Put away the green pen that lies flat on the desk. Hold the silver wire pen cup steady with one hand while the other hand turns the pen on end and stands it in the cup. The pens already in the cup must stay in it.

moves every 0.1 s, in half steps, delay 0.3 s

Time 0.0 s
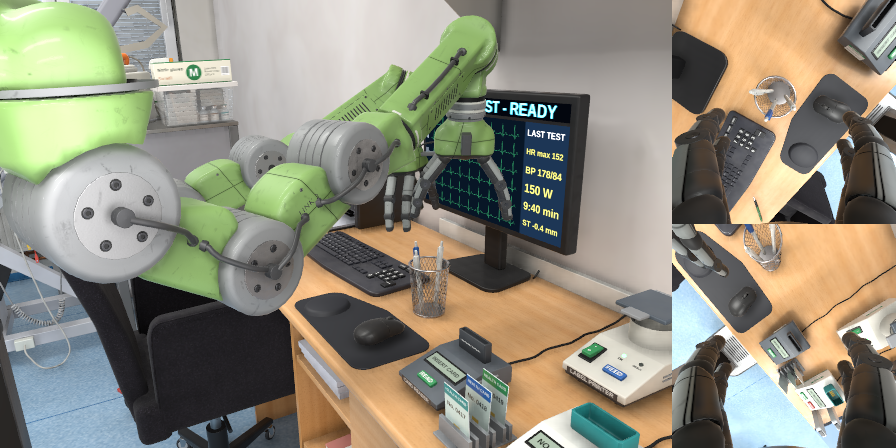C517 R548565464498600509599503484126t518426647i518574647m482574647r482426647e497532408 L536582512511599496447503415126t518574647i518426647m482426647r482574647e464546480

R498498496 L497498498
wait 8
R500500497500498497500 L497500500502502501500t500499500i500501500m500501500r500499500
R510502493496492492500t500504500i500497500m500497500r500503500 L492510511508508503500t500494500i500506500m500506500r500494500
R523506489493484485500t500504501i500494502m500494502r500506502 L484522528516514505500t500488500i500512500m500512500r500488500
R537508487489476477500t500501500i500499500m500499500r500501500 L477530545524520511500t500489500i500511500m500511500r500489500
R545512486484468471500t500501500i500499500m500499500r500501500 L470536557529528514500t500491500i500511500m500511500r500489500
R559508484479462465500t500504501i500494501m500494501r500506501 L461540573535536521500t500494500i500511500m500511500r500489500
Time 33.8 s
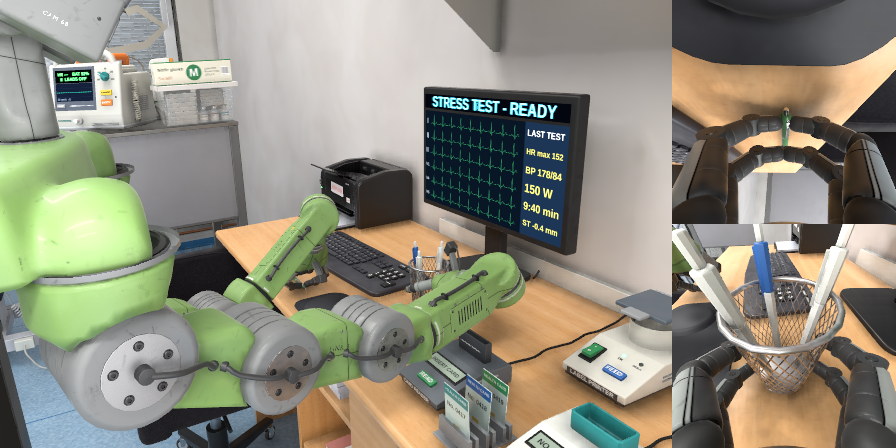C517 R545627512470547583594500534072t518455647i518543646m482541647r482457647e505593409 L472634555476582552409499459005t518512630i518491630m482494629r482506629e436619477

L500496497
hold
hold
hold
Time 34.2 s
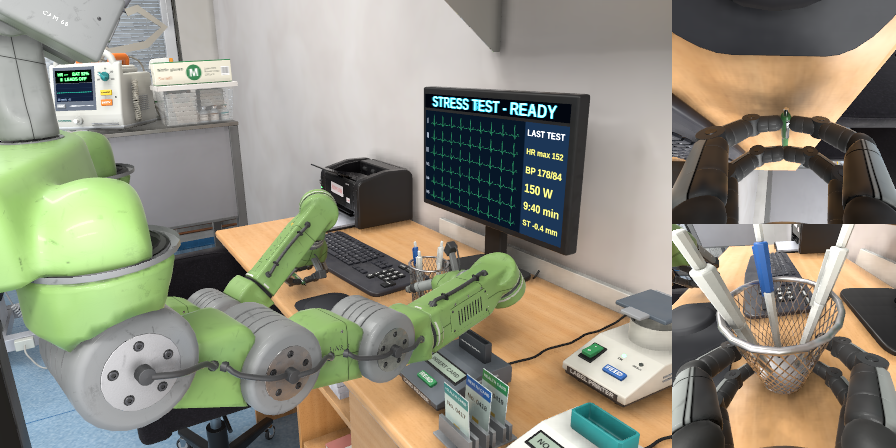C517 R545627512470547583594500534072t518455647i518543646m482541647r482457647e505593409 L471632555476582552409499459005t518511630i518491630m482494630r482506630e436617477

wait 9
L500490497501496496500
L500482497500494490500
L501474496500492487500
L502468494496490485500
L506460492494488481500
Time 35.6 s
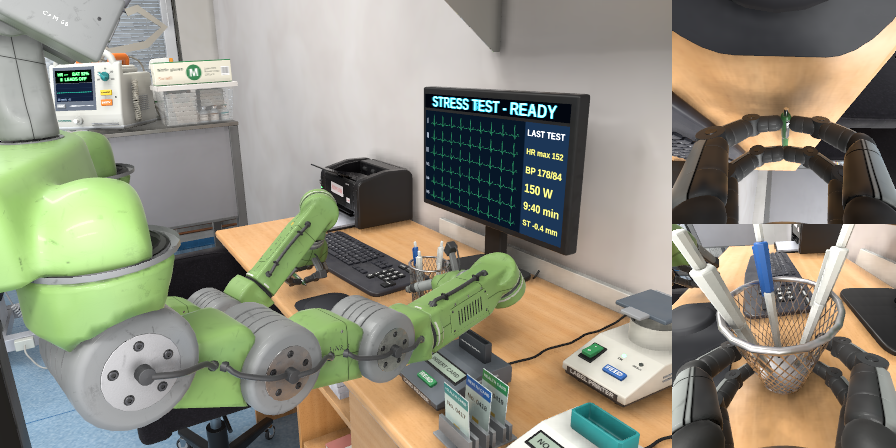C517 R545627512470547583594500534072t518455647i518543646m482541647r482457647e505593409 L472631555476582552409501457005t518511630i518491630m482494630r482506630e436617477

L511456488492488477500
L516450485490486473500
Re502498501 L520444480490486470500e492436504
L523442475487486468500t500494497i500511494r500491495
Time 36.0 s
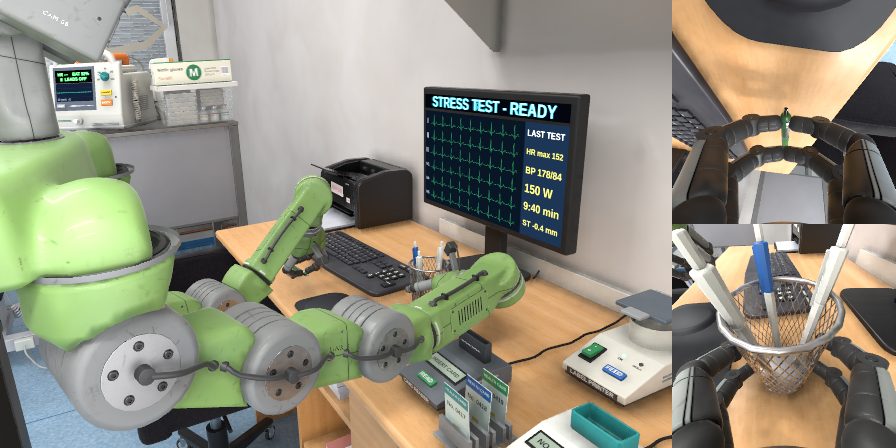C517 R545627512470547583594500534072t518455647i518543646m482541647r482457647e505593409 L473625554482586548413510451004t518511630i518491630m482494630r482506630e436612479

L527444470484486468500
L531444468484488468500
L534446468481488469500t500492496i500513492m500510494r500490494e500458510
Re502494501 L537448467481488469500t500491495i500514491m500512492r500488492e502464511
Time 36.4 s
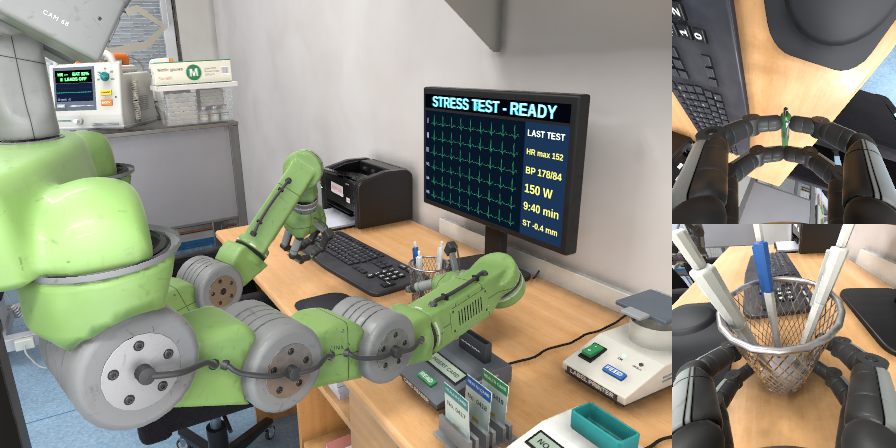C517 R545627512470547583594500534072t518455647i518543646m482541647r482457647e505594409 L478614550497592540423523441004t518511630i518491630m482494630r482506630e434600479

L538448466481490469500t500490494i500516489m500514491r500486491e502470511
Re502496501 L539452464480490470500t500489493i500518487m500516489r500484489e503474510
L541452465478490469500t500488492i500520486m500517488r500483488e506482512
L542456464478492469500
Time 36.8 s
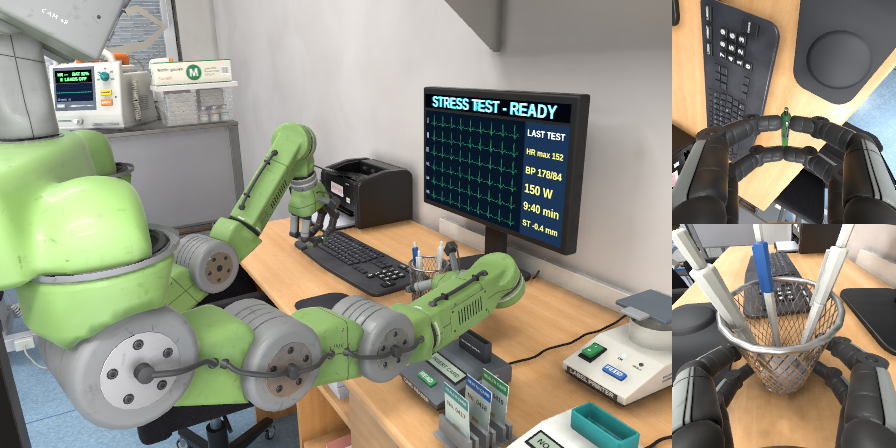C517 R545627512470547583594500534072t518455647i518543646m482541647r482457647e505593409 L486602543516595528436532430004t518511630i518491631m482494630r482506630e434590480

L542458464478492469500e501490508
L545462463478490469500e504500508
Re503492502 L545464463478490469500e510512513
L543466465477492471500e510516513
